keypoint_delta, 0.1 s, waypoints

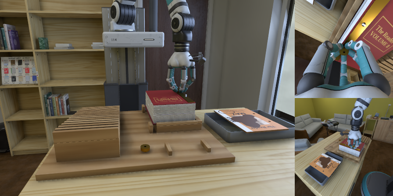R 134 170 771, 0 100 0, -97 0 24, 20, tips 0 -16 146, 17 -5 146, 12 15 146, -11 16 146, -17 -6 147. Base. Camera 303, 0 26 96, 100 1 0

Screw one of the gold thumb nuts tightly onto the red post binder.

R500500500483500498517500503t500503498i495501498m496497498r502496498l504501499 B500500500
